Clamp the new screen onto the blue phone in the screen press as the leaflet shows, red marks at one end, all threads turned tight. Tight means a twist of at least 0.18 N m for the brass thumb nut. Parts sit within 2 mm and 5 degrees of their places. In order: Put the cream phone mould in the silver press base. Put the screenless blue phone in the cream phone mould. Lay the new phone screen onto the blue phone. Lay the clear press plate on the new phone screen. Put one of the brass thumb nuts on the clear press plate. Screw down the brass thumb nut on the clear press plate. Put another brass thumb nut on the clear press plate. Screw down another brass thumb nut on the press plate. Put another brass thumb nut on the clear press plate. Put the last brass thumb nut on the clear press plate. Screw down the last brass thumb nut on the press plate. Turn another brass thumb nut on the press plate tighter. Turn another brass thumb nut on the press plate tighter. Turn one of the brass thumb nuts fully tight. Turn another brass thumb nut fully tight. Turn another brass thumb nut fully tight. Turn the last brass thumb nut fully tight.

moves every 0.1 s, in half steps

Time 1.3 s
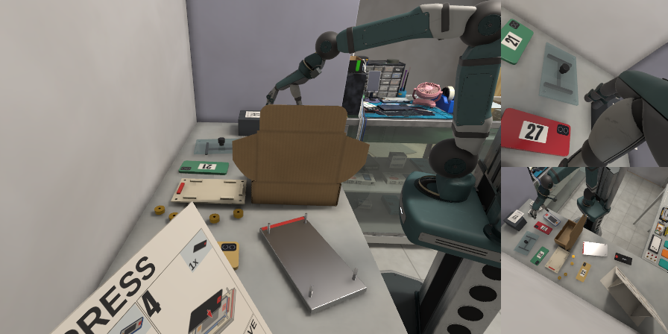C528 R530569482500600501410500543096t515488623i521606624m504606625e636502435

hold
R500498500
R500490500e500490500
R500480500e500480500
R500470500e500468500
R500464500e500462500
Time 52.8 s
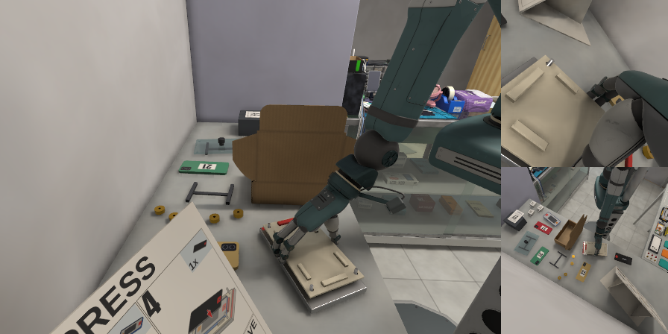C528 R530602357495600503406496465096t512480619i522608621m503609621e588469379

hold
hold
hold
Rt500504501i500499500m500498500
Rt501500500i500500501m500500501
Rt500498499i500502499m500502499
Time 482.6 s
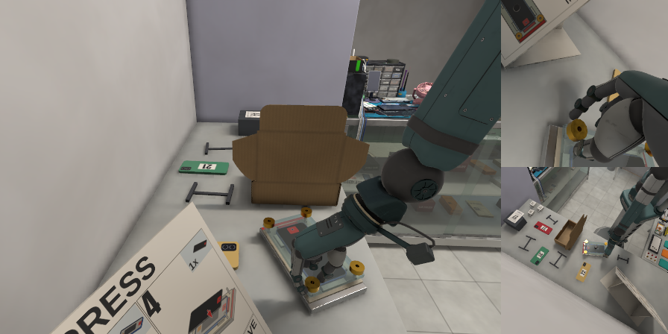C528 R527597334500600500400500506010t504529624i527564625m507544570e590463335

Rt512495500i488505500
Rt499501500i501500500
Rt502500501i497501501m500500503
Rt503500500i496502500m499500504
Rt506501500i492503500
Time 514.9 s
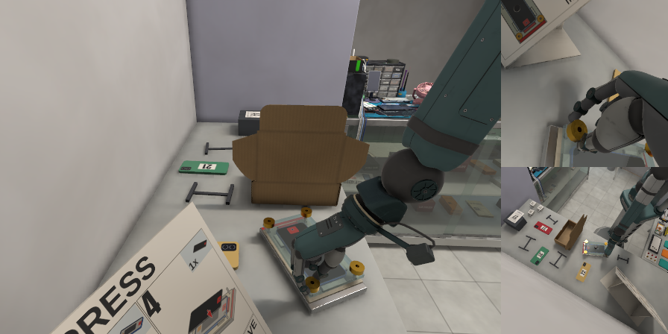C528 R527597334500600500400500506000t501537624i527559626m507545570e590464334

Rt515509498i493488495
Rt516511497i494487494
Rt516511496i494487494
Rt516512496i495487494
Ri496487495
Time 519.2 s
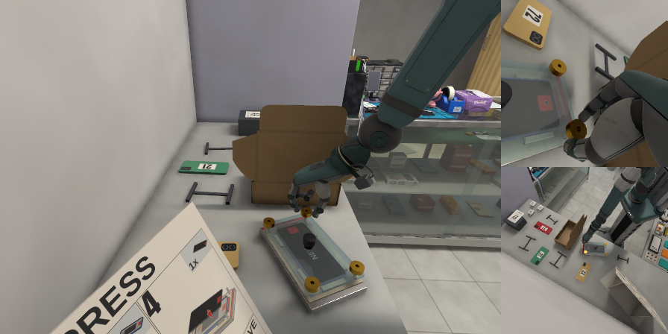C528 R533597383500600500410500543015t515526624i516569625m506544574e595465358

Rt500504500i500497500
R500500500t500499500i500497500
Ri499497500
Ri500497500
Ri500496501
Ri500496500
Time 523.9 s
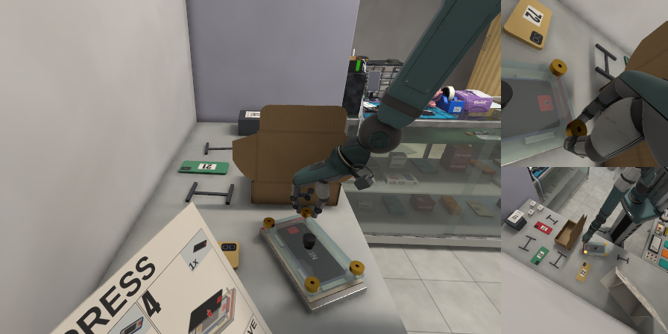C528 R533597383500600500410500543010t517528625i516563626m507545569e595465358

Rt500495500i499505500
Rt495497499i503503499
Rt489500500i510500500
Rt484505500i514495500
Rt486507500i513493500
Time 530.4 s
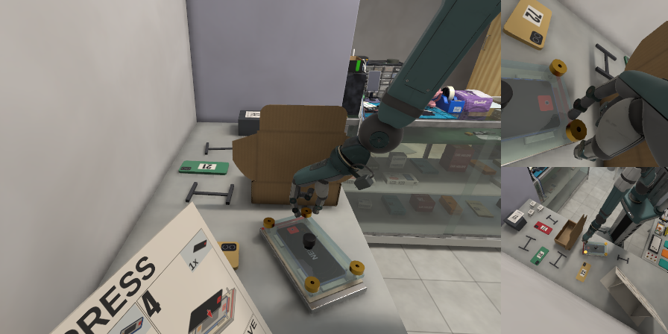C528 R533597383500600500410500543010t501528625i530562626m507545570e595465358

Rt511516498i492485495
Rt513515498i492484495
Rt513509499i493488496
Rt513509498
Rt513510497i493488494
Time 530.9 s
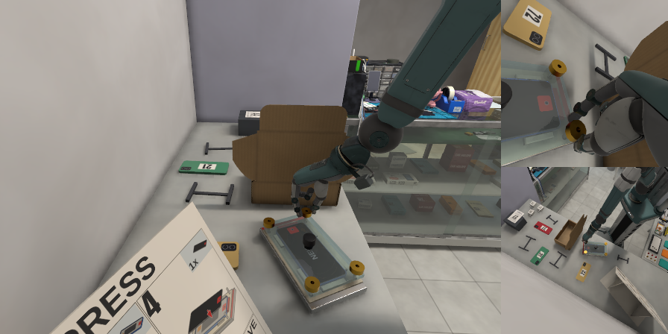C528 R533597383500600500410500543003t505534625i527558626m507545570e595465358

Rt513512496i493487493
Rt514513495
Rt513514495i494486494
Rt512516494
hold
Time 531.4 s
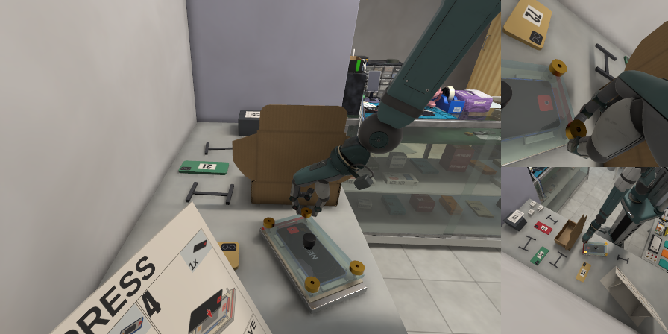C528 R533597383500600500410500543009t511529625i519562626m507545570e595465358

Rt508518494
Rt503498500i498503500
Rt502495500i498505500
Rt499495500i499505500
Rt493497500i506502500
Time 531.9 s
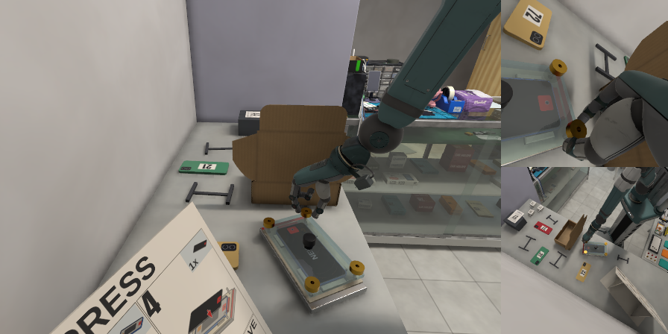C528 R533597383500600500410500543015t517525624i515566626m507545570e595465358

Rt486502500i512498500
Rt485507500i515494500
Rt489509500i510492500
Rt499511500i502490499
Rt508514498i494486496
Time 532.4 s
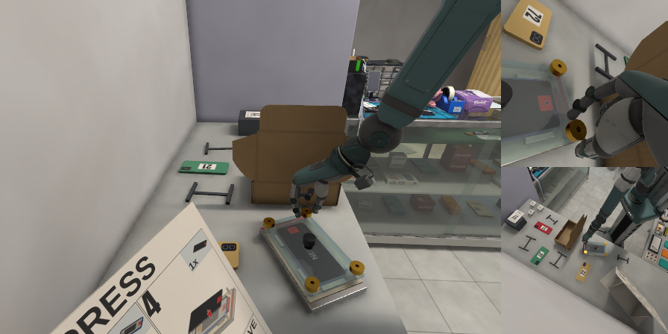C528 R533597383500600500410500543005t500532625i531559626m507545570e595465358

Rt513516497i492484494
Rt514509499i493487496
Rt513509499
Rt513509498i492488495
Rt513511497i492487494
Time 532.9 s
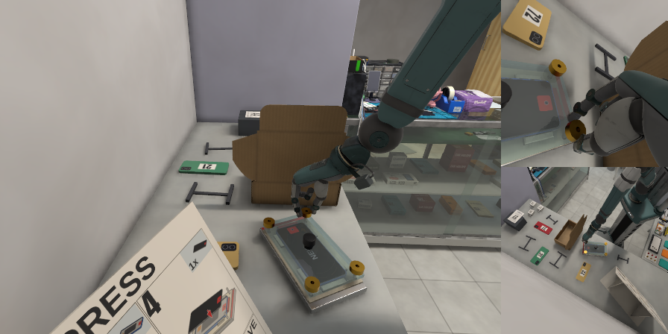C528 R533597383500600500410500543003t505533625i527558626m507545570e595465358

Rt514512495
Rt514514495i494486494
Rt513516494
Rt511517494
Rt510518494i499483494
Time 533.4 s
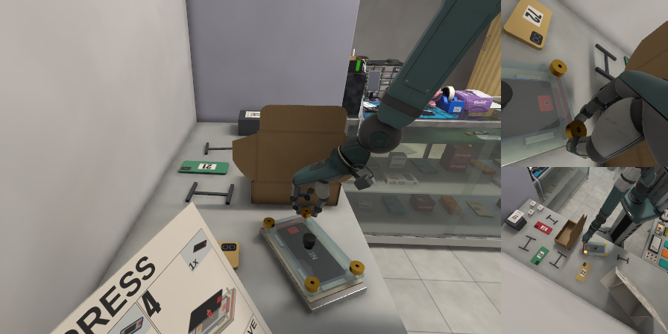C528 R533597383500600500410500543010t513529625i518562626m507545570e595465358

Rt504499500i497501500
Rt502496500i497504500
Rt500495500i498505500
Rt495497499i503503499
Rt489500500i510500500
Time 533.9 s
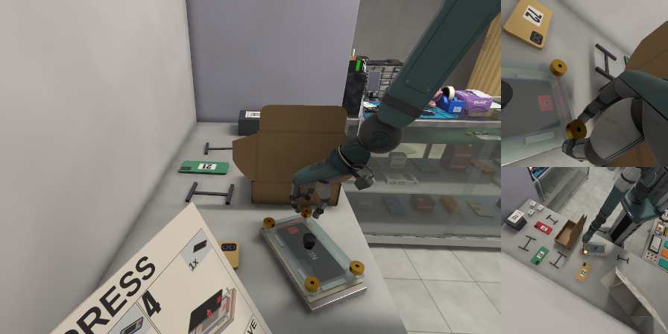C528 R533597383500600500410500543016t516524624i515567626m507545570e595465358

Rt485505500i515495500
Rt486508500i513493500
Rt494510500i505491499
Rt505513499i497488497
Rt512516498i492484495
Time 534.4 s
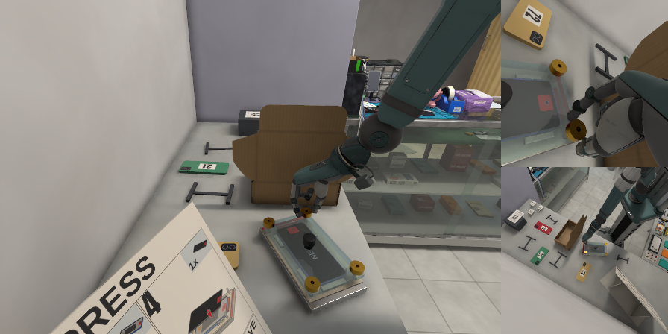C528 R533597383500600500410500543002t501534625i530558625m507545570e595465358

Rt514510499
hold
Rt513509498i493488495
Rt513510497i492487494
Rt514511496
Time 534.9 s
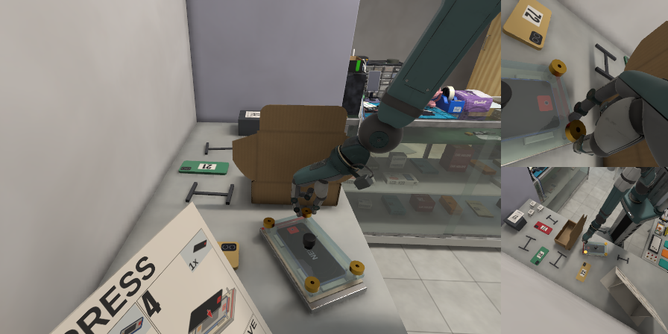C528 R533597383500600500410500543004t505533625i526559626m507545570e595465358

Rt514513495i493486493
Rt514515495
Ri495485494
Rt511518494
Rt505500499i497501500
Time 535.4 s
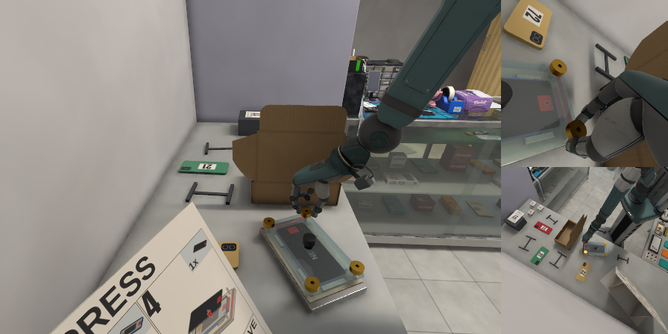C528 R533597383500600500410500543010t514528625i516563626m507545570e595465358

Rt503497499i499503500
Rt501496500i499505500
Rt498497500i501503500
Rt492499500i508501500
Rt486503500i513496500
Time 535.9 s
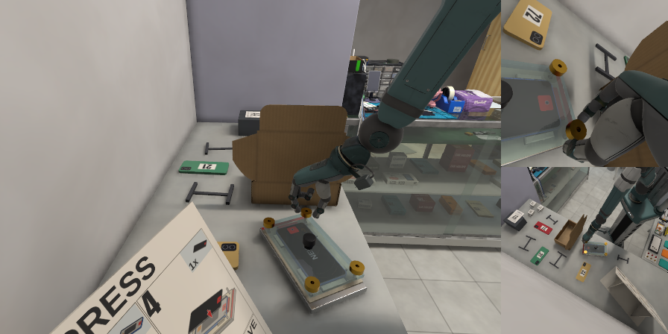C528 R533597383500600500410500543017t514524624i517567626m507545570e595465358

Rt485507500i515493500
Rt491509500i509492499
Rt501511499i500489498
Rt509515498i493485496
Rt512515498i491484495
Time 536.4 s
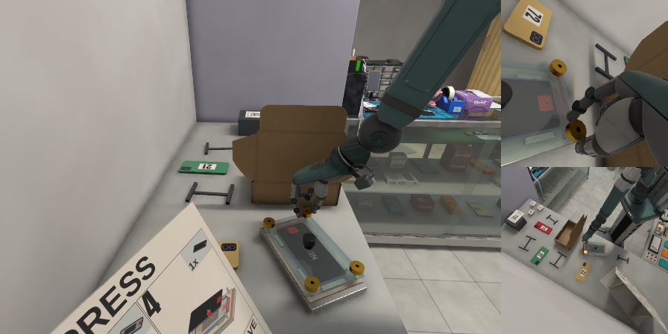C528 R533597383500600500410500543002t502534624i530558625m507545570e595465358

Rt513509499i492487495
Rt514509499
Rt514510498i494487495
Ri494487494
Rt513513496
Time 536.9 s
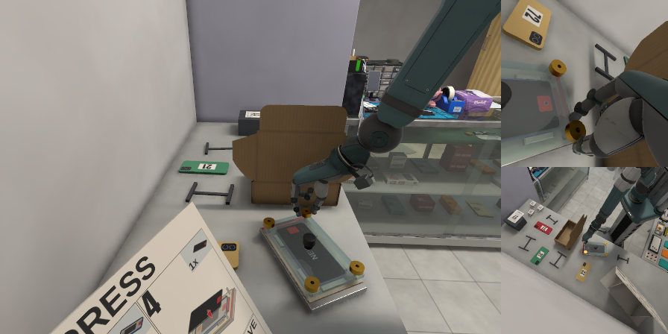C528 R533597383500600500410500543005t505532625i527559626m507545570e595465358

Rt513513496i494486494
Rt513514496
Rt512514496i495485494
hold
Rt500498499i498502499
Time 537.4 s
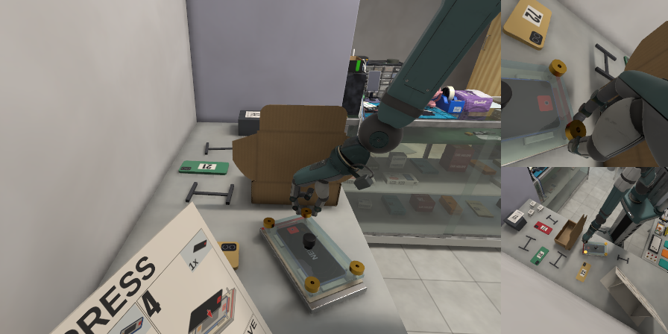C528 R533597383500600500410500543009t511530625i521562626m507545570e595465358

Rt498495499i501504499
Ri502504500
Rt495498500i505501500
Rt492502500i508498500
Rt490506500i509495500
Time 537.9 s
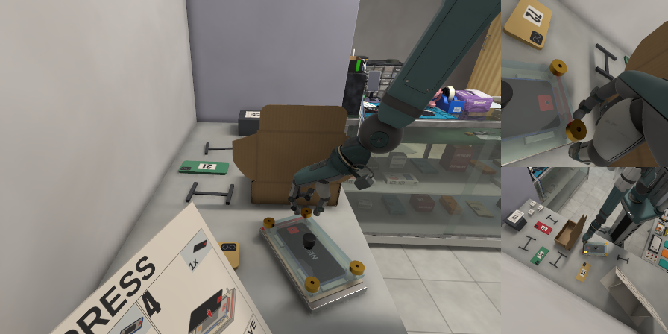C528 R533597383500600500410500543015t506526624i525566626m507545570e595465358

Rt493507500i507493500
Rt500509500i501492499
Rt508513499i495487497
Rt513515498i491484495
Rt514509499i492487496
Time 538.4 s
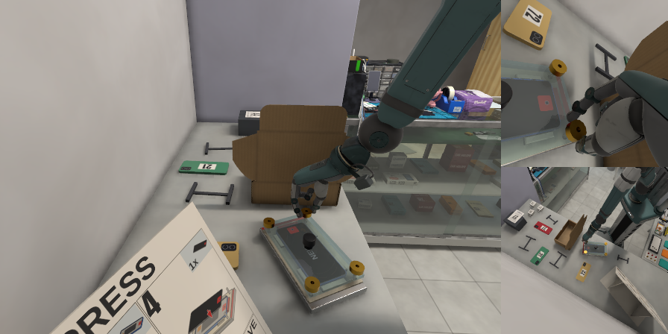C528 R533597383500600500410500543001t502535624i530557625m507545570e595465358

hold
hold
Ri495487495
hold
Ri495487495
Rt513510498i494487495
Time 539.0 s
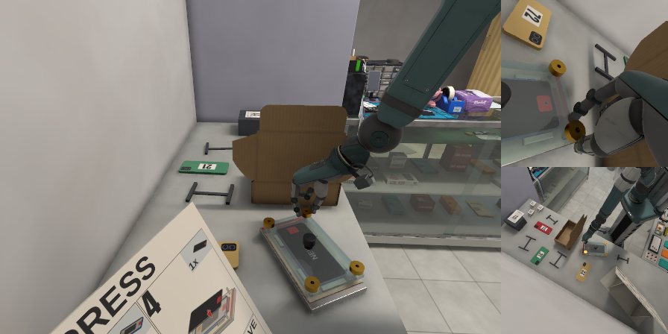C528 R533597384500600500410500543003t503534624i528558626m507545570e595465358

hold
hold
Rt509514497i495486494
Rt504507499i499493497
Rt498499500i503501499
Rt498496500i504503499
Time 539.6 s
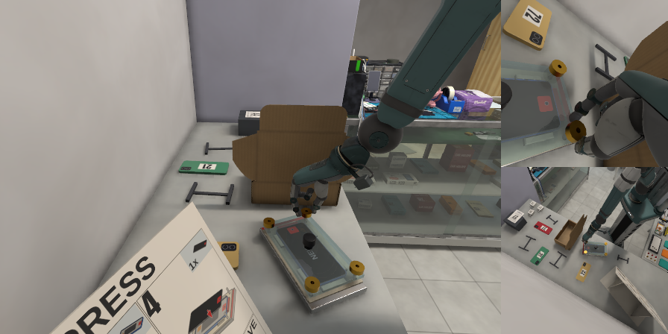C528 R533597383500600500410500543004t502533624i527560626m507545570e595465358

Rt501494501i500505500
Rt507493500i494506500
Rt511494500i489506500
Rt512496500i489504500
Rt499501500i501500500m500500501
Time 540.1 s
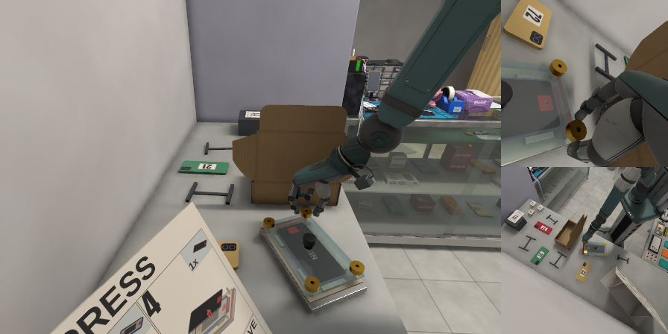C528 R533597383500600500410500543016t511525624i519568625m507545570e595465358

Rt503500500i497501500m500499504
Rt503500500i497501500
Rt505507500i495498500m500499504
Rt502506500i497496500
Ri499495500
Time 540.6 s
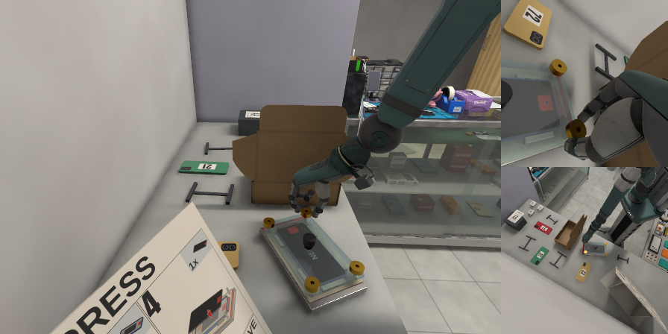C528 R533597383500600500410500543013t515527625i516567626m507544574e595465358

Rt501500500i500494500
Rt501507498i501494498m500500499
Rt502514496i502489496m500500497
Rt502520494i503486495
Rt502518495m500500497
Ri502486496m500500497
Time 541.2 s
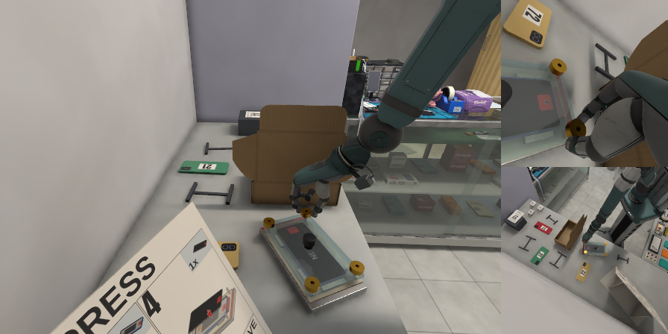C528 R533597383500600500410500543009t515530624i516564625m507544571e595465358

Rm500500497
Rm500500497
hold
Rm500500497
hold
Rm500500497
hold
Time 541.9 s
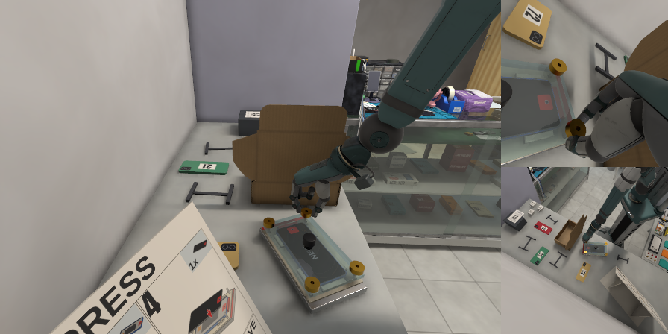C528 R533597383500600500410500543009t515530624i516564625m507544566e595465358

Rm500500497
hold
hold
Rm500501499
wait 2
Rt501510497i501490497m500499501
Rt500497500i500503500m500499503
Rt499495500i502505500
Rt494497500i507503500m500500503
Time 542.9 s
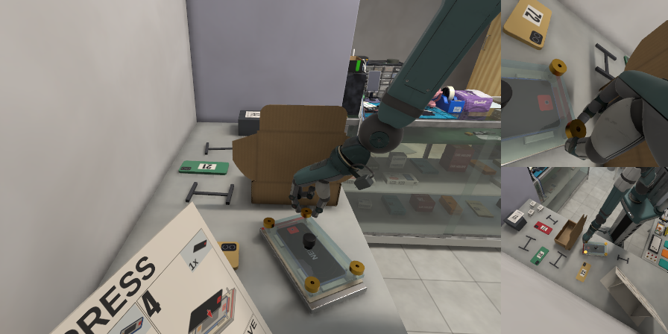C528 R533597383500600500410500543012t514528625i515566625m507544564e595465358

Rt488502500i511499500m500500502
Rt485507500i513494500m500500502
Rt489509500i509492500m500500502
Rt499510500i502491499
Rt509514499i495487497
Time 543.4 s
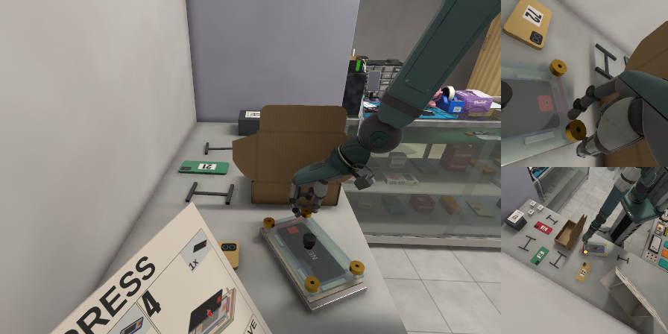C528 R533597383500600500410500543003t499534625i530560625m507544568e595465358

Rt513516498i492484495m500500501
Rt514509499i493488496
Rt514509499m500500501
Rt515509498i494488495
Rt515511497i494488495
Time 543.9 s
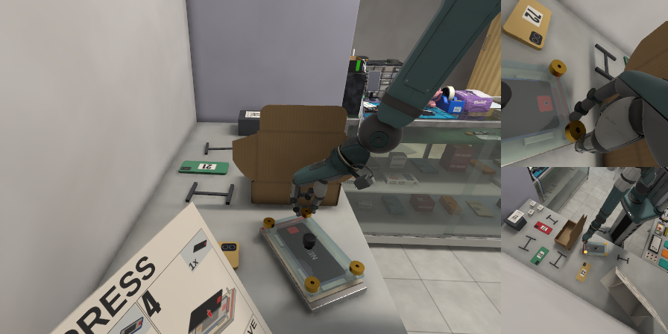C528 R533597383500600500410500543001t503535625i527559626m507544569e595465358

Rt515512496i493487494
Rt515513495
Rt515514495i495486494
Rt515515495i496486495m500500501
Ri498486495
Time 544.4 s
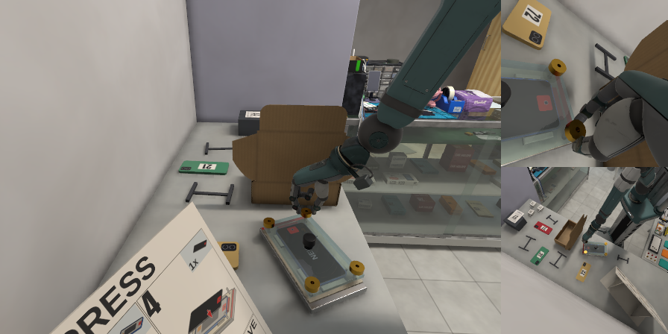C528 R533597384500600500410500543005t506533624i519561625m507544569e595465358

Rt509497500i497503500
Rt509494500i499506500
Rt508494500i499507500
Rt501497500i503504500
Rt490501500i509500500
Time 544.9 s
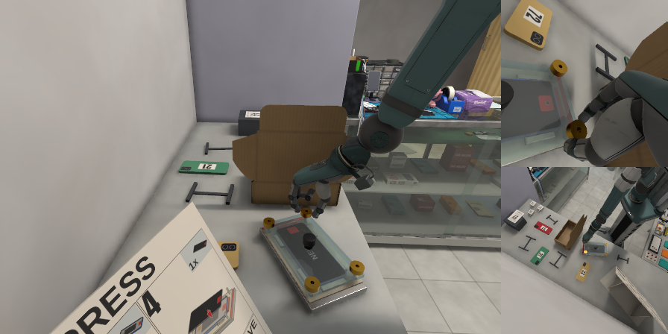C528 R533597383500600500410500543014t515526624i515568625m507544570e595465358

Rt485505500i514495500
Rt486508500i514493500
Rt494509500i507491499
Rt504512500i498488498
Rt512516499i492484496
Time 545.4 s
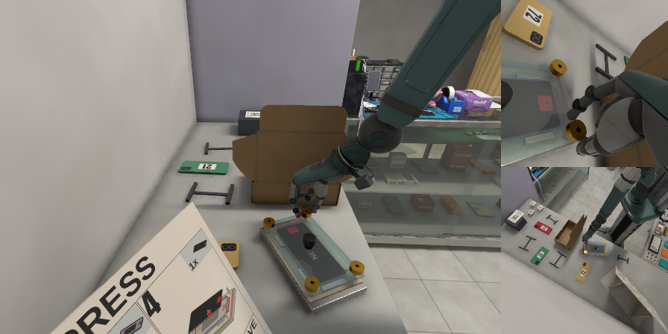C528 R533597383500600500410500543001t500535624i530558625m507544570e595465358

Rt514510499i492488496
Rt513509499
Rt513510498
Rt514511497i494489495
Rt515512496i494488494
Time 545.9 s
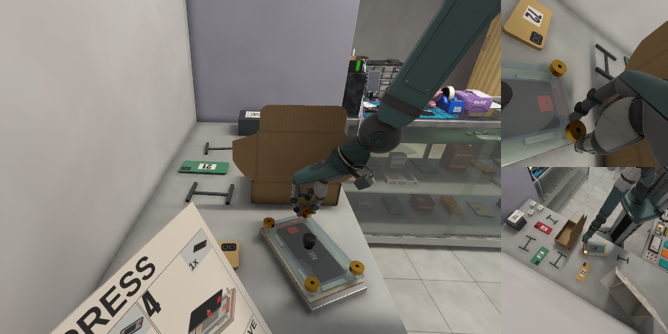C528 R533597383500600500410500543001t503535625i526559625m507544570e595465358

Ri493488494
Rt515514495
Rt515516495i495486495
hold
Rt509499500i496502500
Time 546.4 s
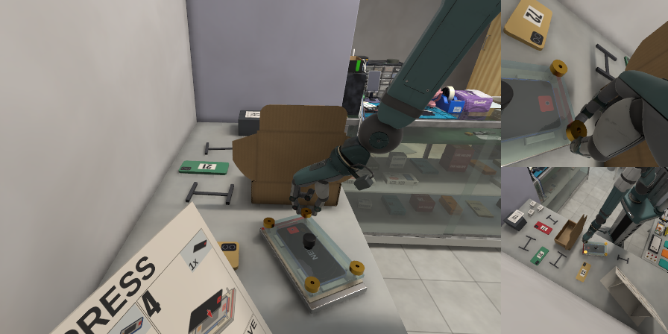C528 R533597383500600500410500543007t509531625i517562625m507544570e595465358

Rt507497500i497504500
Rt506495500i498506500
Rt501497500i501504500
Rt493499500i507501500
Rt487504500i513497500
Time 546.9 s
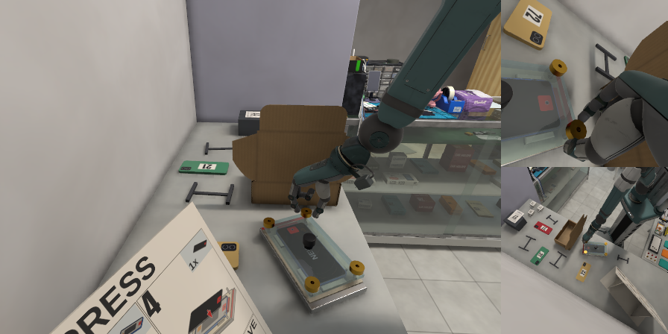C528 R533597383500600500410500543016t513525625i517568626m507544570e595465358

Rt485508500i514493500
Rt490509500i509492500
Rt500511499i501490498
Rt510515498i494486496
Rt513516497i492484494
